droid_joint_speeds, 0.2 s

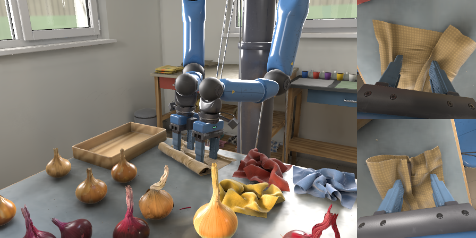R joints -30 9 92 -3 -96 -49, 456 -13 17, 9 -1 -100, -98 20 -9, 55. L joints -17 6 95 0 -96 -84, 478 95 17, 9 -2 -100, 98 -19 10, 54. Torso joints 655. Base. Camera 1262 589 452, -75 -58 -31, -60 80 -3

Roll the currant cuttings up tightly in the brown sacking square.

[-0.01, -0.01, 0.21, -0.01, -0.17, 0.00, 0.42, 0.00, -0.01, 0.01, 0.00, 0.00, 0.00, 0.41, 0.000, 0.000, 0.000, 0.00]
